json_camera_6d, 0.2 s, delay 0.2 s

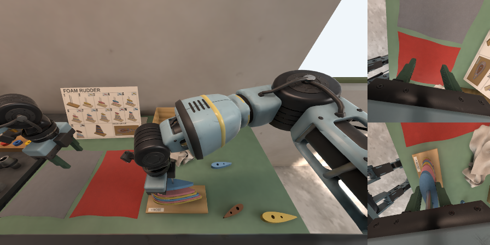R -68 200 399, 0 73 68, 0 -68 73, 33. L -403 123 443, 1 73 69, 0 -69 73, 59. Base. Head 0 43. Camera 588, 0 -73 -68
{"right": {"position": [-0.068, 0.200, 0.399], "rotation": [-1.000, 0.003, -0.002, -0.003, -0.678, 0.735], "gripper": 0.033}, "left": {"position": [-0.403, 0.123, 0.443], "rotation": [-1.000, 0.003, 0.007, 0.003, -0.687, 0.726], "gripper": 0.059}, "base": [0.000, 0.000, 0.000], "head": [-0.001, 0.752]}

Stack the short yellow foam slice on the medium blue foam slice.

{"right": {"position": [-0.068, 0.199, 0.400], "rotation": [-1.000, 0.002, -0.002, -0.003, -0.678, 0.735], "gripper": 0.055}, "left": {"position": [-0.403, 0.123, 0.443], "rotation": [-1.000, 0.002, 0.007, 0.003, -0.687, 0.727], "gripper": 0.059}, "base": [0.000, 0.000, 0.000], "head": [-0.001, 0.749]}
